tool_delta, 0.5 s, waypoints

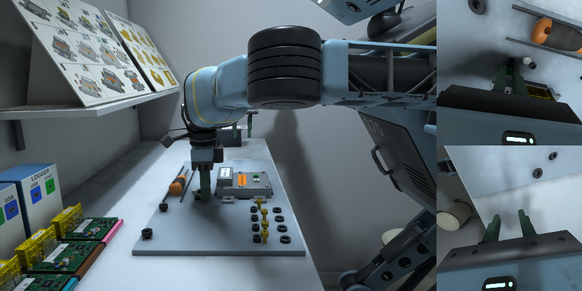R 77 215 1068, -1 100 0, -100 -1 6, 38. L -40 279 695, 0 100 0, 5 0 100, 14. Base. Camera 308, -1 23 97, 100 4 0

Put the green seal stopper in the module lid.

R500500500500500500500 L500500479500500500486 B500500500
